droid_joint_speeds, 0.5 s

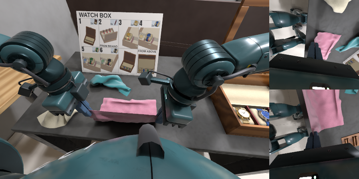R joints 112 34 -103 136 -79 66 9, 275 -52 111, 0 20 -98, 100 1 1, 2. L joints 136 60 -129 144 -72 63 161, 276 174 113, 0 -21 -98, 100 -3 1, 2. Torso joints 254. Base. Head 6 49. Camera 107 8 430, 66 7 -75, 10 -100 0

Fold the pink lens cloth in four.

[-0.02, 0.01, -0.01, -0.04, 0.01, 0.01, -0.07, 1.00, -0.02, -0.01, 0.00, -0.03, 0.01, 0.00, -0.02, 1.00, 0.000, 0.000, 0.000, 0.000, 0.00, 0.00]
